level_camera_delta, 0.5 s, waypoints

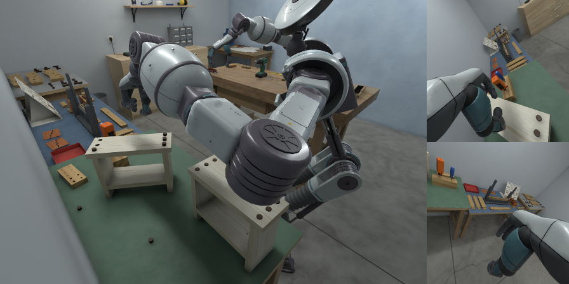R 41 309 1401, 0 100 0, -100 0 7, 70, tips 21 13 153, 30 103 155, 6 103 155. L -265 326 706, -3 100 -5, 82 0 -58, 14, tips 24 -34 133, 26 -83 135, 9 -54 93. Base. Camera 646, 0 53 85, 100 0 0

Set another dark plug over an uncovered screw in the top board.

R500500500500500500501t500500500i500500500m500500500 L345575392488505509500t500500500m500500500 B500500500
